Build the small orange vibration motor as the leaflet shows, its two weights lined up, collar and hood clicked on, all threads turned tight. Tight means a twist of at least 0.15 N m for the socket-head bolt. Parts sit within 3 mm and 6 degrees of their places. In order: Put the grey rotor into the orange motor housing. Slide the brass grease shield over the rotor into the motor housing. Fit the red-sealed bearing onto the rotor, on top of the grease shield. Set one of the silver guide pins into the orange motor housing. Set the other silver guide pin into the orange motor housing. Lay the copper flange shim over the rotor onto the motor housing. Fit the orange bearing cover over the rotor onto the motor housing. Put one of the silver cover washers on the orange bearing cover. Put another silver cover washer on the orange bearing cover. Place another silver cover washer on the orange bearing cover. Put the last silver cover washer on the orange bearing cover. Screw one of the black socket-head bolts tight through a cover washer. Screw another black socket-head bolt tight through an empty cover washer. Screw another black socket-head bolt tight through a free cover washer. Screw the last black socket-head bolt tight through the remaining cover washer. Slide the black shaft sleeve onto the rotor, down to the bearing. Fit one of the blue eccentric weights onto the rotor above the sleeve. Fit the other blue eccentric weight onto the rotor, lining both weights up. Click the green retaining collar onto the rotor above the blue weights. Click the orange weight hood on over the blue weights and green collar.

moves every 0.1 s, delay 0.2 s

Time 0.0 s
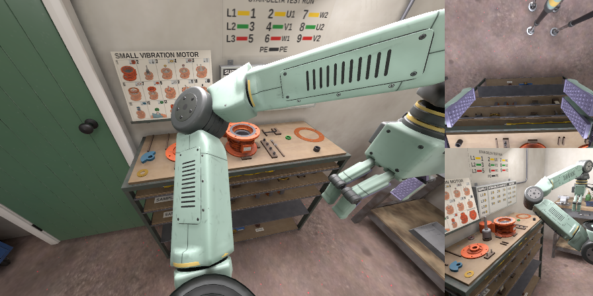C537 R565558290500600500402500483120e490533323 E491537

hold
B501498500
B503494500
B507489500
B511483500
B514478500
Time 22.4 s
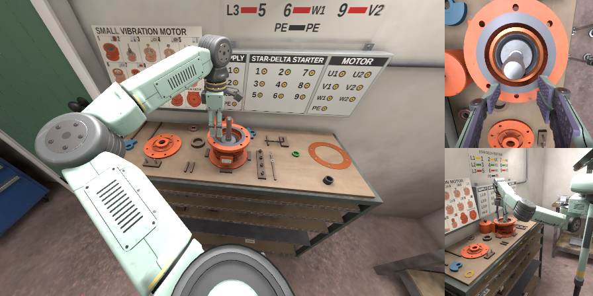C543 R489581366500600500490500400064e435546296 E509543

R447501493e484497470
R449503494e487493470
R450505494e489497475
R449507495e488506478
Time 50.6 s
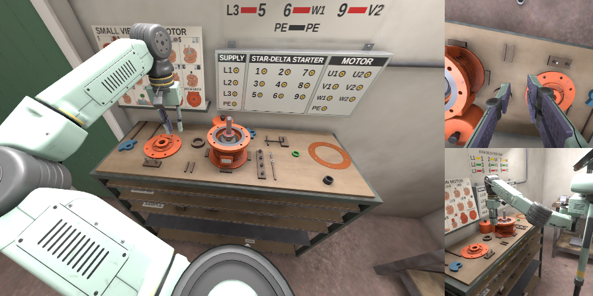C543 R454578356500600500400500492026e425547276 E509543

R461535493e488518480
R462534494e492506478
R470532495e494504481
R482526497e496506490
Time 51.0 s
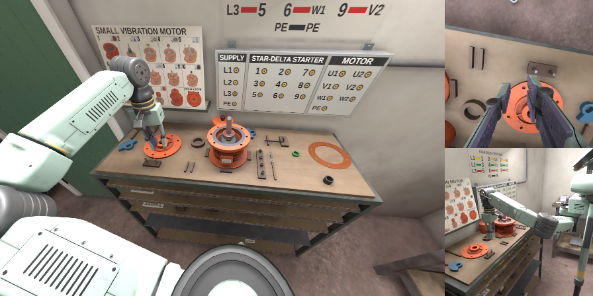C543 R436594353500600500400500492026e420554267 E509543

R492515499e497507495
R497505500
hold
hold
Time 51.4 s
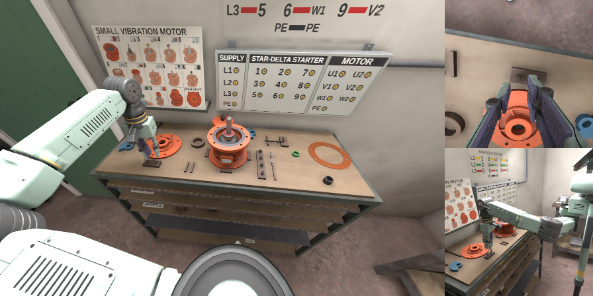C543 R431602352500600500400500492026e419557264 E509543

R502505500500500500492
R502510499
R501512499
R500512500
R500512500
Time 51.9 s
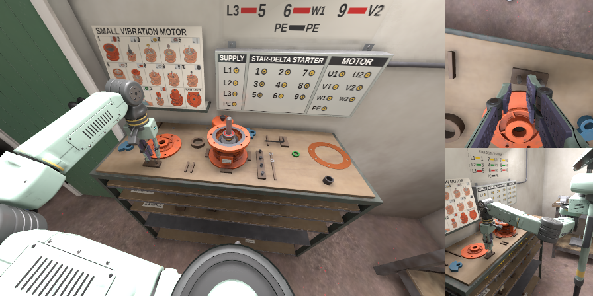C543 R432604352500600500400500492018e418559264 E509543

R500512500
R500507500
hold
R500500500
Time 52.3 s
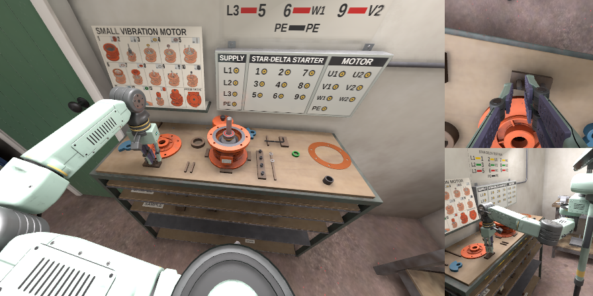C543 R432609352500600500400500492018e418561264 E509543

R500500500500499500489
hold
hold
hold
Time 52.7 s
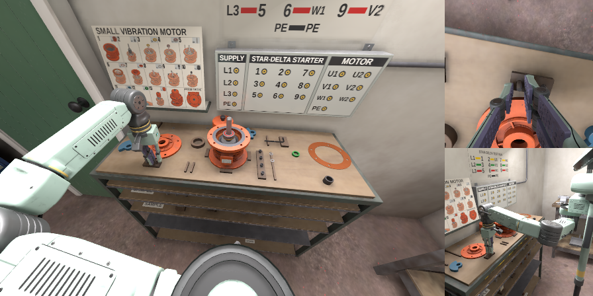C543 R432610352500600500400500491012e418561264 E509543

hold
hold
R500500500500500500497
hold
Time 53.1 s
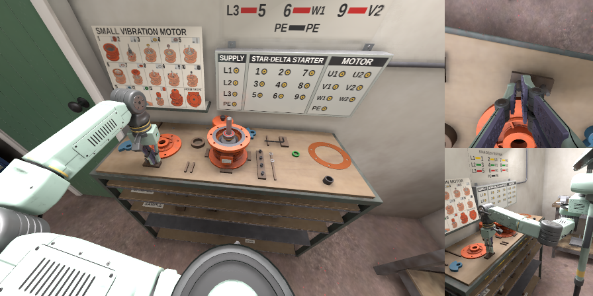C543 R432610352500600500400500491007e418561264 E509543

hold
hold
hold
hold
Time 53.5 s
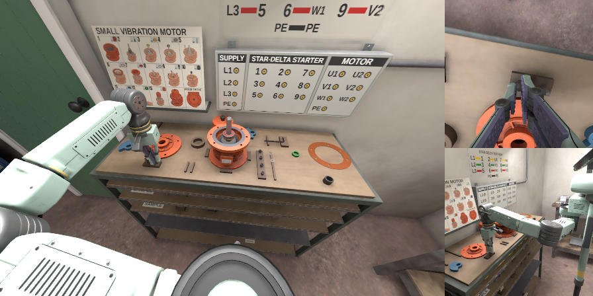C543 R432610352500600500400500491007e418561264 E509543

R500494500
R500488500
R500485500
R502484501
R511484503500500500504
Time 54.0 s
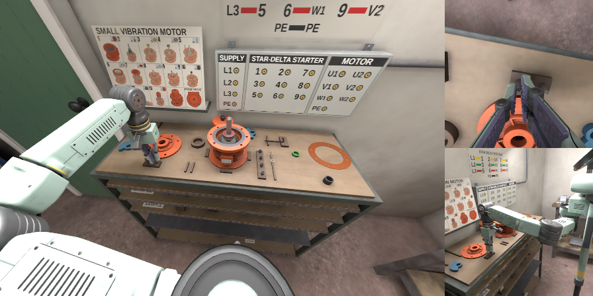C543 R432606352500600500400500491007e418559264 E509543

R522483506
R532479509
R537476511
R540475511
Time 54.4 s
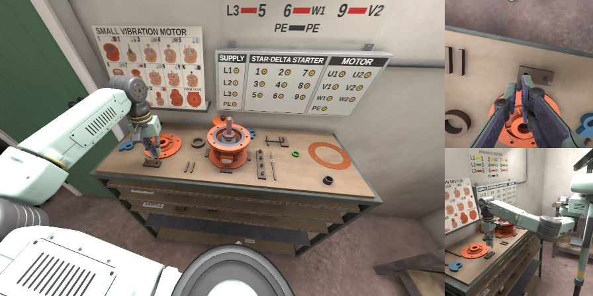C543 R438599354500600500400500491008e420554268 E509543

R541474511
R541475512
R542476513
R543480512
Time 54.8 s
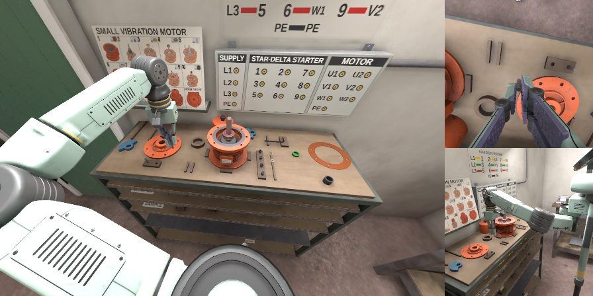C543 R456588359500600500400500491007e426547279 E509543

R545484513e520485524
R547488513
R545492513
R535500510
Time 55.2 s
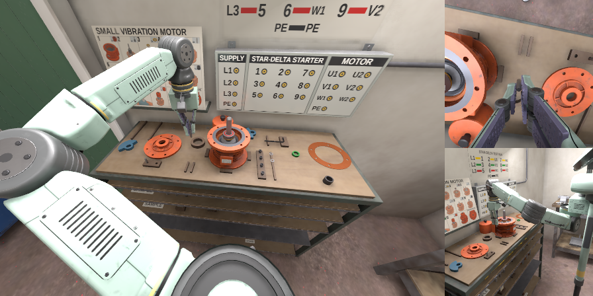C543 R475579365500600500400500491007e435541290 E509543

R523506507
R512506504
hold
hold
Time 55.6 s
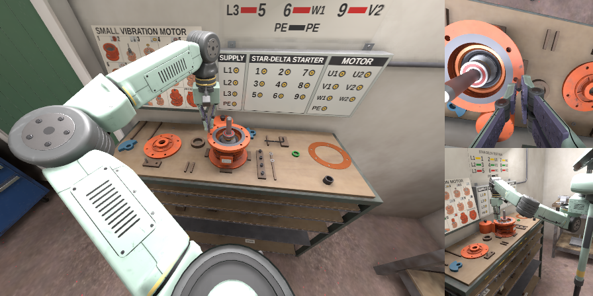C543 R489580369500600500400500491007e440540297 E509543

hold
R499501500
R498502500500500499500
R498504500
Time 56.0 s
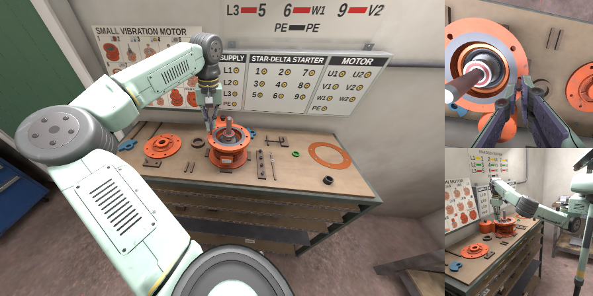C543 R489580369500600500400500491007e439540297 E509543

R499504500
R500505500
R500505500
R500505499
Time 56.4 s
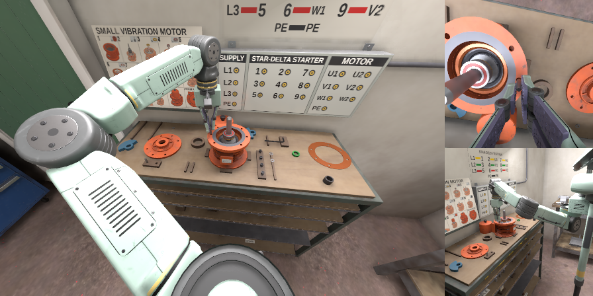C543 R488581369501600500400501491007e438541297 E509543

R500504499
R500504500
R499504500
R500504500
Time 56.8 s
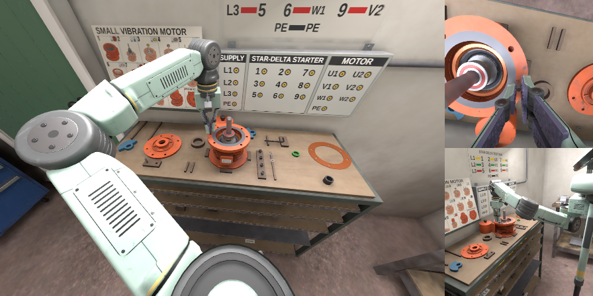C543 R488583369501600500400501491007e438542296 E509543

R500500500
hold
hold
hold
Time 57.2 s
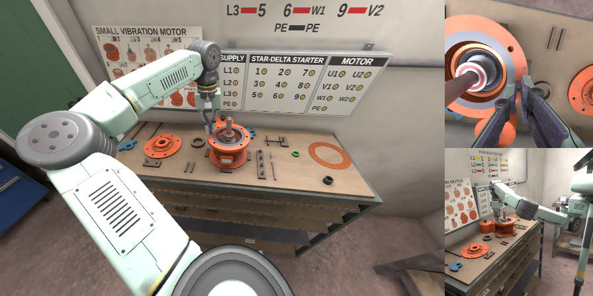C543 R488584369501600500400501491007e438542296 E509543

hold
hold
R500500500500500500510
hold
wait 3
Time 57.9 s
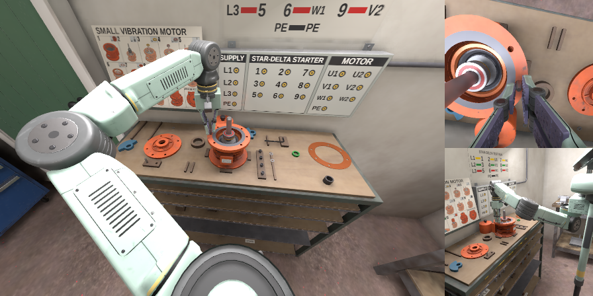C543 R488584369501600500400501491017e438542296 E509543

hold
R500486500
R497473499500500500509
R482474495500499500500
R464483492500497500500
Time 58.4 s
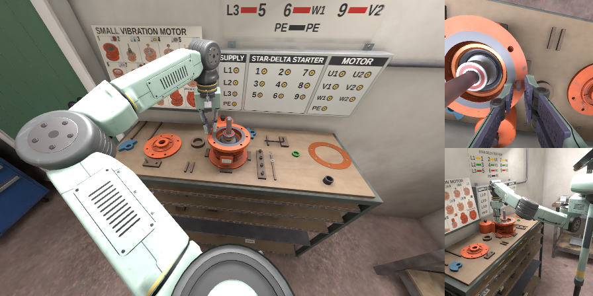C543 R488580369501600500400501491017e439540296 E509543

R452493490500496500500
R449501488500496500500
R448509488500497501500
R447514488500497501500e482509473
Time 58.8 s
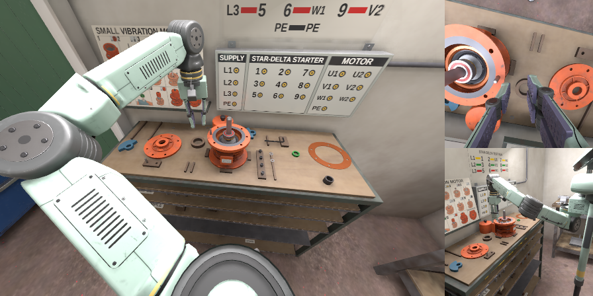C543 R472574365501600500401501487026e432541286 E509543

R450520489499496501500e484511475
R452525489499496500500e484515477
R454528490500497500500e485517478
R454529490500497501500
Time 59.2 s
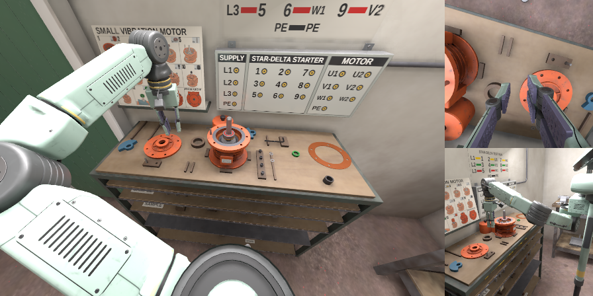C543 R450581360501600500402501481026e425546275 E509543

R453529489500496501500
R457527490500497501500
R465528492500497501500
R478524495
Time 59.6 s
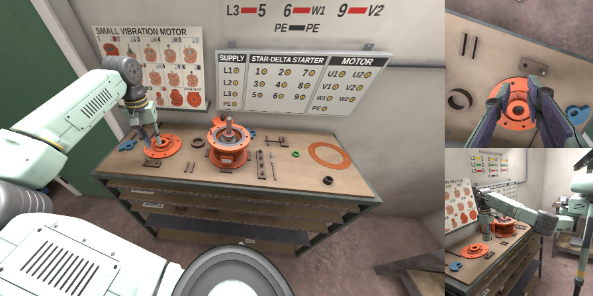C543 R429593355501600500403501476026e420554266 E509543

R489514498
hold
hold
R501500500
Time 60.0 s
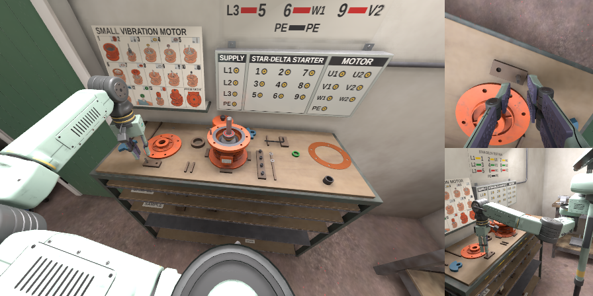C543 R421602353500600500403500475026e418558264 E509543

R501501500500500500492
R501505501
R502510501
R502512501
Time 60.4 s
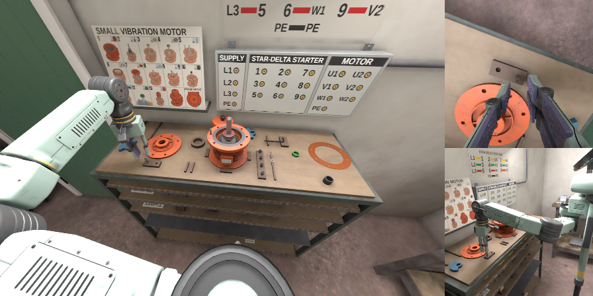C543 R421602353500600500403500474023e418558264 E509543

R501512500
R500512500
R500512500
R500507500
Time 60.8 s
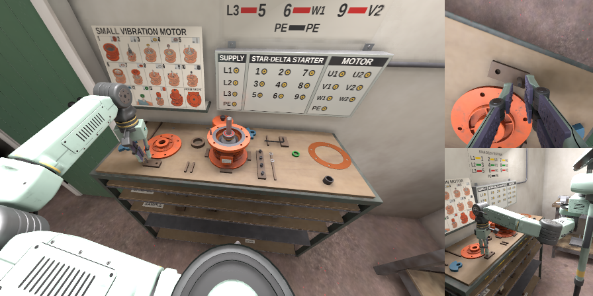C543 R422607353500600500403500475018e418561264 E509543

hold
hold
R500500500500500500489
hold
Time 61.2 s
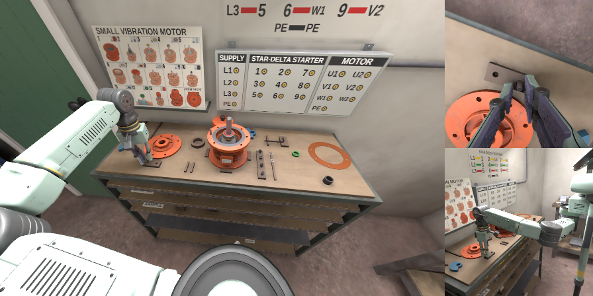C543 R422610353500600500403500475018e417562264 E509543

hold
hold
R500500500500500500497
hold
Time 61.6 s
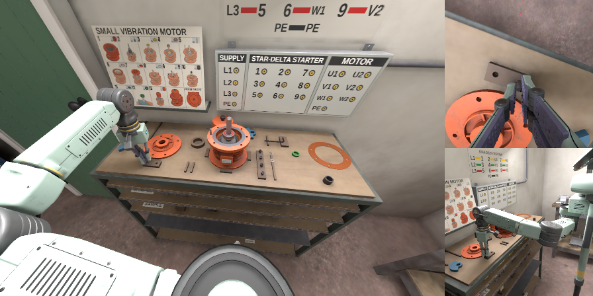C543 R422610353500600500403500474007e417562264 E509543

hold
hold
hold
hold
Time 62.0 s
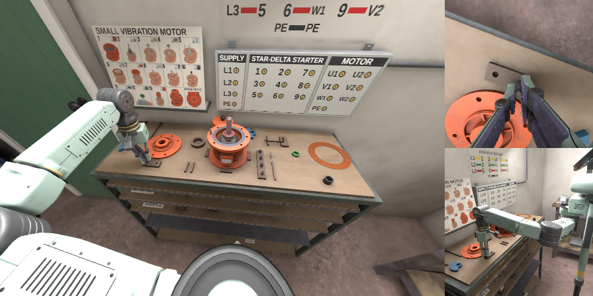C543 R422610353500600500403500474007e417562264 E509543

R500494500
R500488500
R500485500
R502484500
R511482501
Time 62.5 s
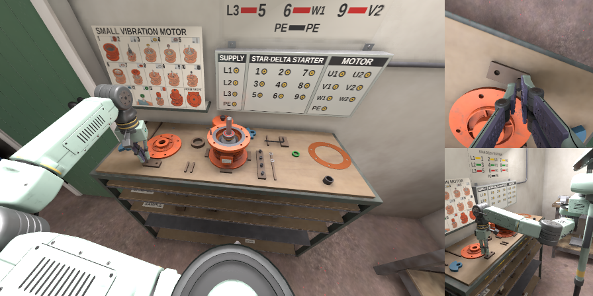C543 R422606353500600500403500475007e418560264 E509543

R522480503
R532475504
R538470504
R541467504
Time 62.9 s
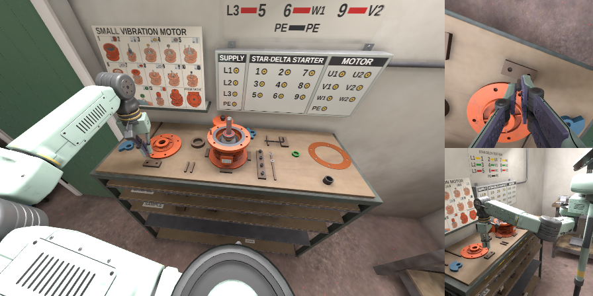C543 R430597354500600500403500474007e420555266 E509543

R541468505
R541468505
R540468504
R540469504e516478515
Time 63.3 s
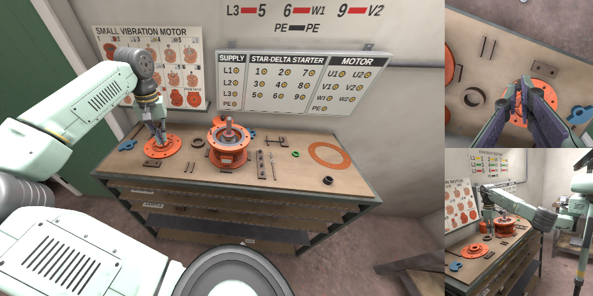C543 R448582356500600500403500475007e424546273 E509543

R542468505e518479518
R541468505e517486521
R541468505e518488523
R543471505e520489525
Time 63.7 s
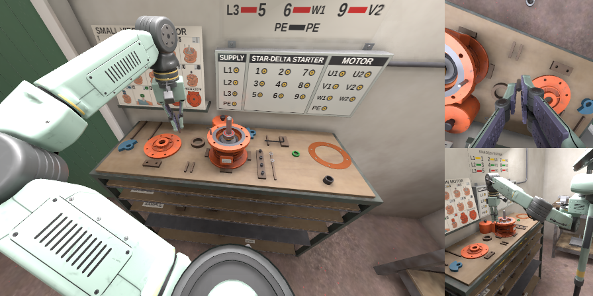C543 R466568359500600500403500474007e431538281 E509543

R546475505
R548481506
R549486506
R551491506
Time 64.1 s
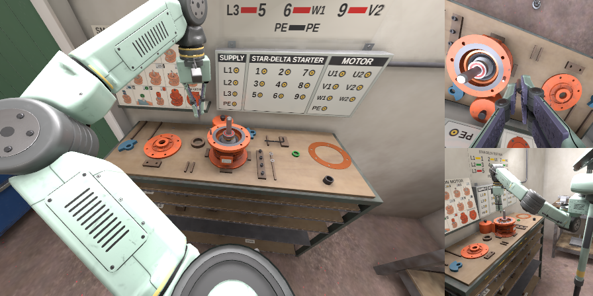C543 R486557361500600500403500475007e441532292 E509543

R551496506
R552500506
R550503505e526500524
R546514505e520510525
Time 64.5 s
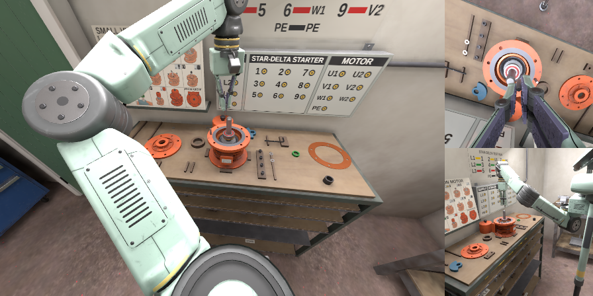C543 R508555364500600500403499474007e453528302 E509543

R537528505e513516522
R520541503
R508547501
R501542500
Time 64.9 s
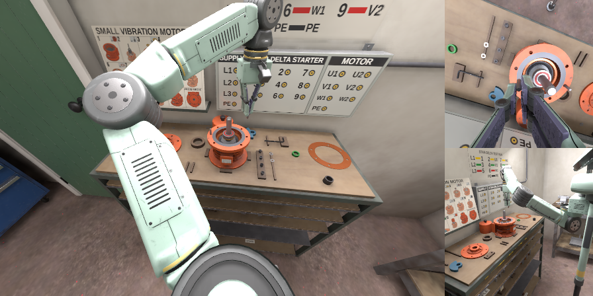C543 R524566366499600500403499475007e459534311 E509543

R499532500
R499517500
R499506500
hold
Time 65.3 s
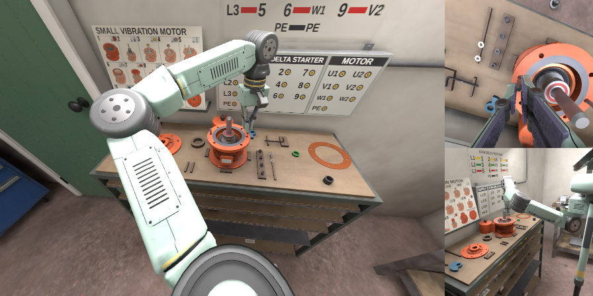C543 R524580366500600500403500475007e455540313 E509543

hold
hold
R500501499501500499500
R499503499
R499504499500500499500
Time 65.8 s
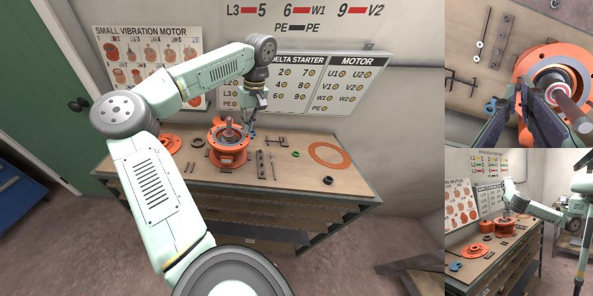C543 R524580366500600500403501474007e454541312 E509543

R499505500
R499505500
R500504500
R500504500
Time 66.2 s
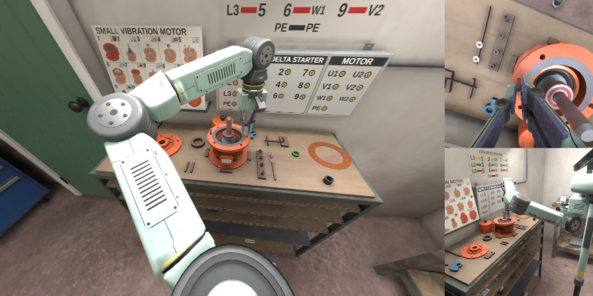C543 R523582366501600500403501475007e453542312 E509543

R500505500
R500505500
R500504500
R500504500
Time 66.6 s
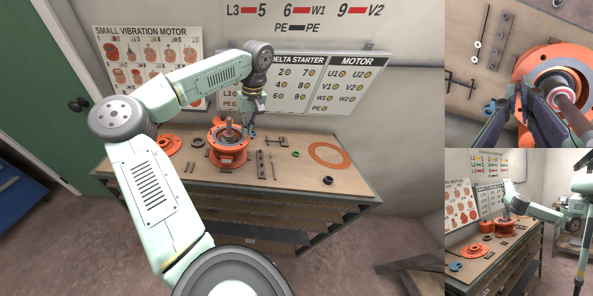C543 R523584366501600501403501474007e453543312 E509543

R500500500
hold
hold
hold
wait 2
